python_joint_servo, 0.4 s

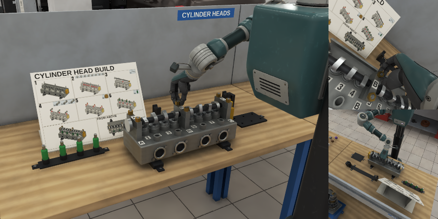R joints 91 20 -115 110 -138 71 -76, 508 46 172, 0 1 -100, 100 4 0, 6, tips 8 37 122, 24 60 125, 6 56 124, -10 41 64, -21 39 58. Torso joints 849. Base. Camera -425 635 640, 79 -45 -42, -48 -88 3
arm.servo_j([1.586, 0.353, -2.002, 1.918, -2.407, 1.235, -1.327])
arm.gripper.move(0.006)
arm.move_thumb(0.008, 0.037, 0.122)
arm.move_index(0.024, 0.060, 0.125)
arm.move_middle(0.006, 0.056, 0.124)
arm.move_ring(-0.010, 0.041, 0.064)
arm.move_little(-0.021, 0.039, 0.058)
torso.move(0.849)
base.move(0.000, 0.000, 0.000)

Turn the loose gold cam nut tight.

arm.servo_j([1.462, 0.124, -1.843, 1.645, -2.145, 1.774, -0.730])
arm.gripper.move(0.000)
arm.move_thumb(0.017, 0.057, 0.114)
arm.move_index(0.022, 0.048, 0.121)
arm.move_middle(0.005, 0.047, 0.120)
arm.move_ring(-0.010, 0.041, 0.060)
arm.move_little(-0.020, 0.040, 0.055)
